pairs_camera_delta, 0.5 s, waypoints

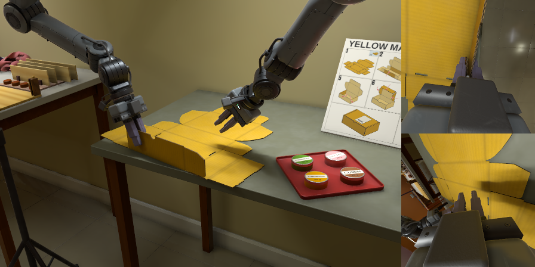R 63 -25 1179, -51 50 70, 57 81 -17, 16. L -176 20 1186, 35 93 14, -65 34 -68, 15. Base. Camera 532, -5 -91 -41

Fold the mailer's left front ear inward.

R: position x=+95 y=-5 z=+18 rotation rx=+9.1 ry=-4.0 rz=+16.5 grip=+40 | L: position x=-7 y=-45 z=-24 rotation rx=-0.1 ry=+0.0 rz=+0.1 grip=-5 | base forward=+0 left=+0 turn_left=+0.0
